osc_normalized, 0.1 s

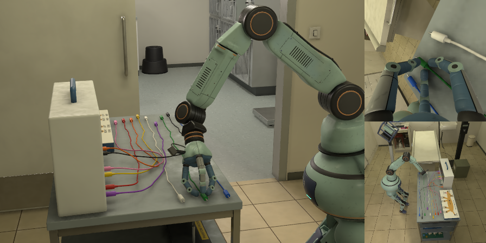R 426 233 16, -13 69 -72, 12 -71 -70, 20, tips 0 -20 147, 15 7 145, -16 7 146. Base. Camera 445 1472 621, 3 -95 -30, -100 -2 -1

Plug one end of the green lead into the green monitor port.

[-0.002, -0.001, 0.000, 0.000, 0.000, 0.000, 0.66, 0.000, 0.000, 0.000, 0.004, 0.009, 0.010, -0.006, 0.010, 0.005, 0.000, 0.000, 0.000]
